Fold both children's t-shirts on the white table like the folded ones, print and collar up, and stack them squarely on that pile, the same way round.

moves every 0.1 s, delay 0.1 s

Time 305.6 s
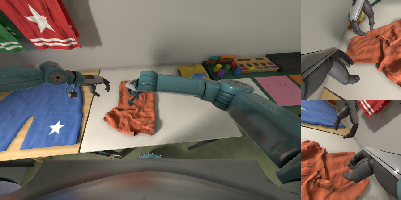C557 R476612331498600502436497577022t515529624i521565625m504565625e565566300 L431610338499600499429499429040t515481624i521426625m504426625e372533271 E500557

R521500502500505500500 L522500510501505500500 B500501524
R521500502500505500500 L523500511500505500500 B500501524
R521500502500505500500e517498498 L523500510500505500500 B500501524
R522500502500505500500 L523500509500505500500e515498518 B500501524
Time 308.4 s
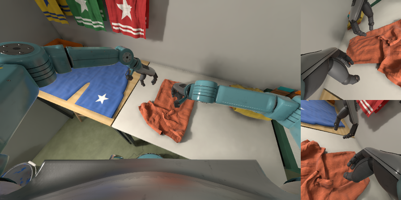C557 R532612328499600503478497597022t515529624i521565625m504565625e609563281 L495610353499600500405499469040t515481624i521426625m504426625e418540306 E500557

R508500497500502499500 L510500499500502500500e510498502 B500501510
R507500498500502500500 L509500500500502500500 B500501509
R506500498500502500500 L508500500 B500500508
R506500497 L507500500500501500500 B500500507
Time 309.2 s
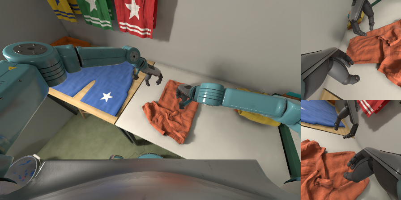C557 R537612326500600503482497598022t515529624i521565625m504565625e612562277 L502610353499600500404499473040t515481624i521426625m504426625e424541307 E500557

hold
hold
hold
R501501507500496500500t500494500i500506500m500506500 L500500491500502500500t500495500i500505500m500505500
R502502515500492499500t500493500i500507500m500507500 L501501482500503500500
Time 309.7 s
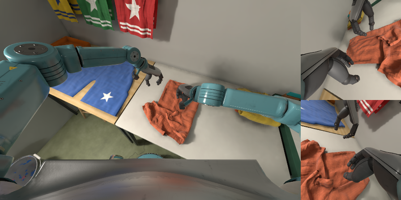C557 R538612326500600503482497598022t515529624i521565625m504565625e612562277 L502610353499600500404499473040t515481624i521426625m504426625e425541307 E500557

R502502521500489498500 L501501476500504500500t500499500i500501500m500499500
R501503523500488498500 L501502473500505500500t500492499i500505499m500502500
R501504526500486499500 L501503470500506500500t500499500i500501500
R502505528500485499500 L502504468500506499500t500494499i500505499e492495499
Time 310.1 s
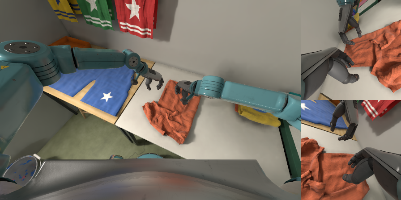C557 R538613334501600503468498595035t515522624i521572625m504572625e612560279 L502611344499600500402499479033t515477624i521430625m504428625e420540306 E500557

R502507530500484498500 L504505467499507499500t500502500i500499500m500501500e494494499
R501507532500483498500 L504506466499507500500
R500507534500483498500 L505507465500507500500
R500508535501483498500 L505509465500508500500
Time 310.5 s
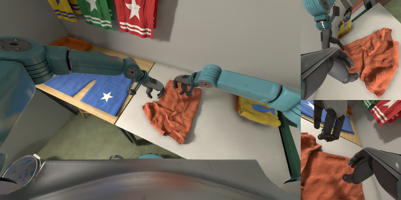C557 R539615347503600502446500584035t515522624i521572625m504572625e609557283 L504613330500600500401500489028t515474624i521432625m504431625e418537306 E500557

R500509535502483498500 L507510466499508500500
R500508535502483498500 L508512466499508500500
R499508534502483499500 L508513468500507500500e509503502
R498510532502484499500 L507515472500507500500
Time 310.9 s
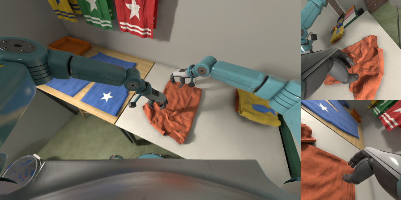C557 R539619362505600505427500568035t515522624i521572625m504572625e601557291 L507617315500600500400500500030t515476624i521431625m504431625e418539306 E500557

R499512528502486498500 L505516477500507500500
R500515524502487498500 L502518482500506500500
R500519520502489499500 L501520487500506500500
R500522515501491500500 L500521492500506500500
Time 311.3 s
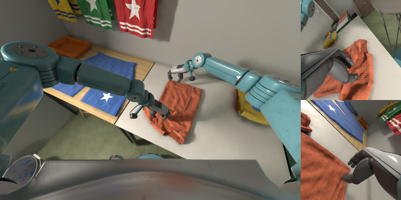C557 R538624374505600508414500551035t515522624i521572625m504572625e588560298 L509624305500600500401500510030t515476624i521431625m504431625e422542306 E500557

R501515508 L500514496
L500505499
R502500500501500499500
hold
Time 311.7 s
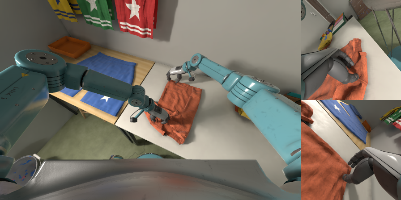C557 R538630378504600509410500544035t515522624i521572625m504572625e578562300 L509630302500600500401500515030t515476624i521431625m504431625e423546306 E500557

hold
hold
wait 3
R501500500
hold
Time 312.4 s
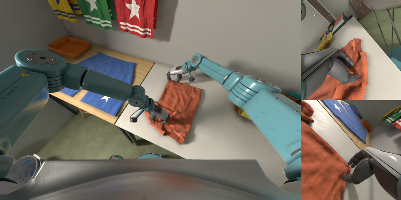C557 R538630378505599510410500544035t515522624i521572625m504572625e578562300 L509630302500600500401500515030t515476624i521431625m504431625e423546306 E500557

hold
hold
R498505501 L500505500
R497510501 L500509500
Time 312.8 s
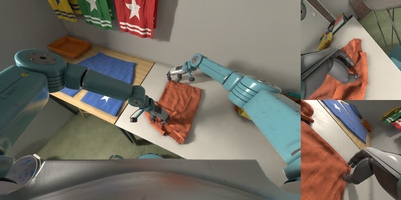C557 R538630378505599510410500544035t515522624i521572625m504572625e578562300 L509630303500600501401500515030t515476624i521431625m504431625e423546306 E500557

R497511501 L500510501
R498508501 L500508501
hold
L500501500
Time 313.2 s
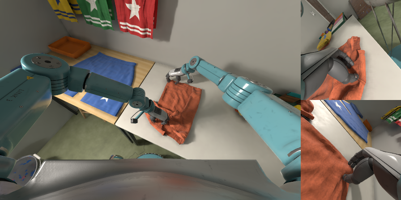C557 R537634379505599509410500544035t515522624i521572625m504572625e574564301 L509634303500600500401500515030t515476624i521431625m504431625e424549306 E500557

R500500500
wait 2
R500501500 L500501500
hold
L500501500
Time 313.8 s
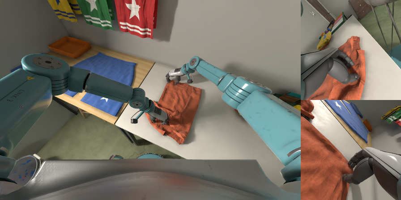C557 R537634379505599510410500544035t515522624i521572625m504572625e574564301 L509634303500600500401500515030t515476624i521431625m504431625e424549306 E500557

L500501500
hold
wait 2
R500501500 L500500499
L499501497
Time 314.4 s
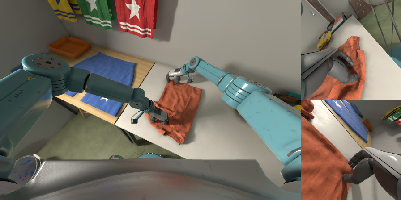C557 R537634379505599510410500544035t515522624i521572625m504572625e574564301 L509634303500600501401500515030t515476624i521431625m504431625e424549306 E500557

L497501496
R500501500 L497501496
L497502496
R500501500t500499500 L497501495
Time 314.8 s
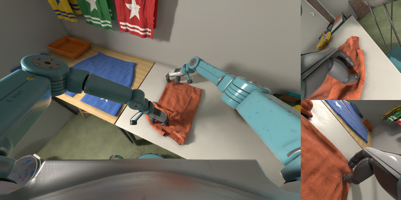C557 R537635379505599510410500544035t515522624i521572625m504572625e573564301 L508635301500600501401500515030t515476624i521431625m504431625e423550306 E500557

L496501495
L497501496i500500501
L497501495
L497502495
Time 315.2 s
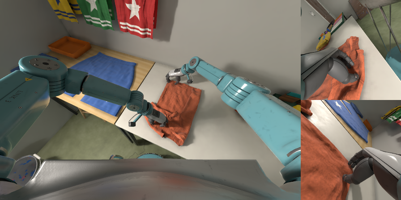C557 R537635379505599510410500544036t515521624i521572625m504572625e573564301 L507635299500600501401500515030t515476624i521431625m504431625e422550305 E500557

R500501500 L497502495
Ri501501500 L496501495m500500501
Li501499500
hold
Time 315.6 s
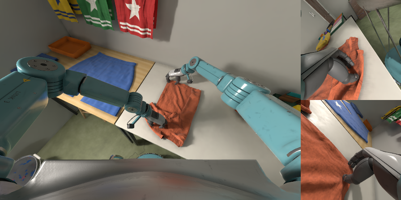C557 R537635379505599510410500544036t515521624i521572625m504572625e573564301 L506634298500600501401500515030t515476624i521431626m504431626e420551305 E500557

hold
Ri500500501 L499502499
L499500499t500505501i500494500m501494500
L499497498t500505500i500493499m501493499
L497496494m500493499
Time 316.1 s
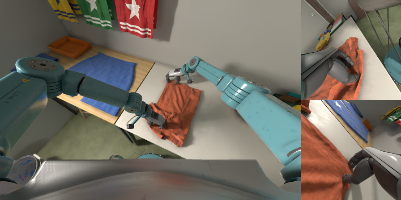C557 R537635379505599510410500544036t515521624i522572626m504572625e573564301 L505634297500600500401500515035t515478624i521428626m504428626e420551305 E500557

L493497488t500502500i500498500m500498500
Ri499501500 L490499484i500501500m499501500
L489500482
L489498485
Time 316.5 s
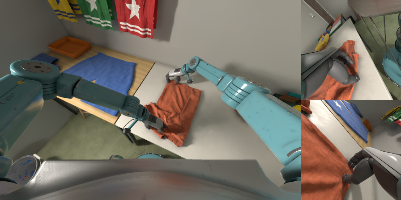C557 R537635379504599510410500544036t515521624i521572626m504572625e573564301 L502633292500600501401500515041t515481624i521425625m504425625e416552303 E500557

L490492491499498500500
L490486497499496500500
Ri500501499 L490483502499494500500
L491482507500493500500
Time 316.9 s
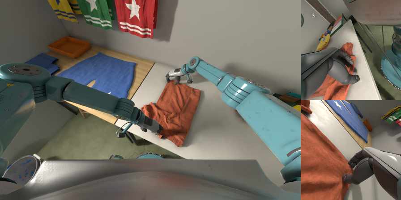C557 R537635379504599510410500544036t515521624i521572626m504572625e573564301 L498629288500600500401500511040t515481624i521425625m504425625e409552301 E500557

Ri501501499 L492484511500492500500
L493486515500491501500
Ri500500501 L494488519500491501500
L495489522500491500500
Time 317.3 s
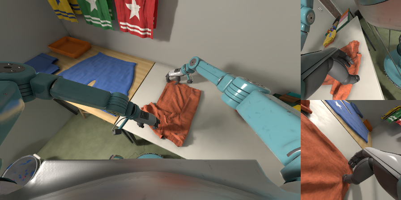C557 R537635379505599510410500544036t515521624i521573625m504572625e573564301 L494622293500600500400500499040t515481624i521425625m504425625e403549299 E500557

L495491524500491500500
Rt499499501i500499500 L496494524500491500500e497492500
L496497524500491500500
L497499523500491500500
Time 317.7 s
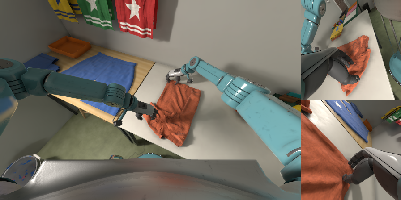C557 R537635379505599510410500544036t515521625i521572626m504572625e573564301 L492619303500600500401500485040t515481624i521425625m504425625e401546298 E500557

L498500523500491500500
Rt499500500 L499501522500492500500
L500501522500492500500
Rt499500499 L500501522500492500500
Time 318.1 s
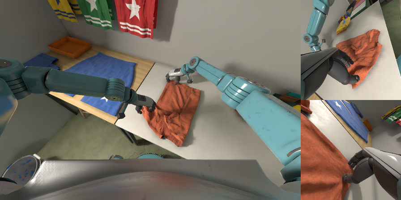C557 R537635379505599509410500544036t515521625i521572625m504572625e573564301 L491619313500600499404500473040t515481624i521425625m504425625e401545298 E500557

L500502521500493500500
L501502521500493500500
Rt500499500 L501502520501494500500
Ri501500500 L501502518501495500500
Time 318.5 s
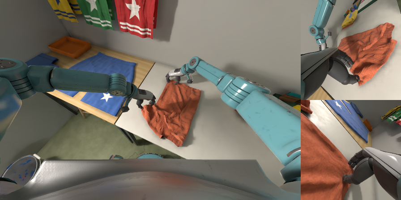C557 R537635379505599510410500544036t515521624i521572625m504572625e573564301 L491620322500600499407499462040t515481624i521425625m504425625e402546299 E500557

L502502516500495500500
L502502512500496500500
Ri500501500 L501501506
Le501497501
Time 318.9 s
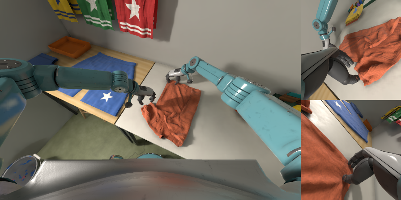C557 R537635379505599510410500544036t515521624i522572625m504572625e573564301 L492620328500600499410499457040t515481624i521425625m504425625e405547300 E500557

hold
hold
hold
L499506496
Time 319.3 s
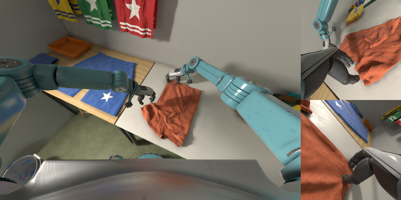C557 R537635379505599510410500544036t515521624i521572625m504572625e573564301 L492620328500600500410500457040t515481624i521425625m504425625e405547300 E500557

L498512491
L499518490
Rt501500500i499500500 L499520493
L500520496
